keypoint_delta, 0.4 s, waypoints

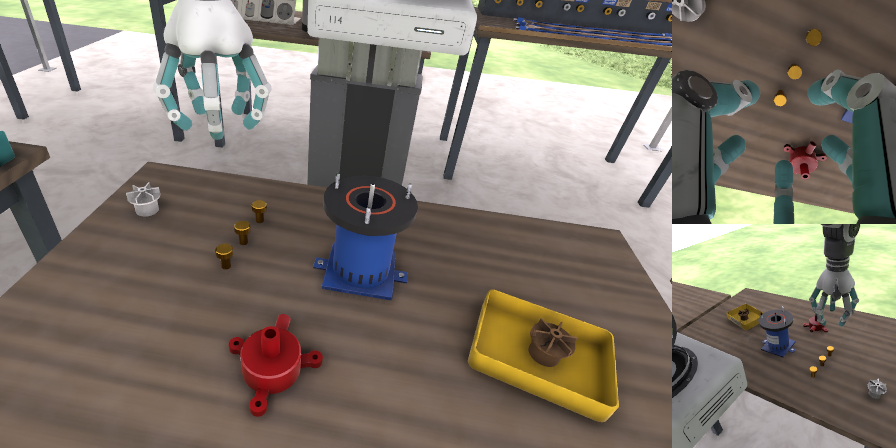R -149 244 558, 0 100 0, 72 0 -69, 72, tips 0 -44 146, 42 -14 146, 26 35 146, -26 36 147, -42 -14 146. Base. Camera 475, 4 60 80, 100 -7 0

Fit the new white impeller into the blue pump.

R375519554497500507501501497t500500500i500500500m500500500r500500500l500500500 B500500500
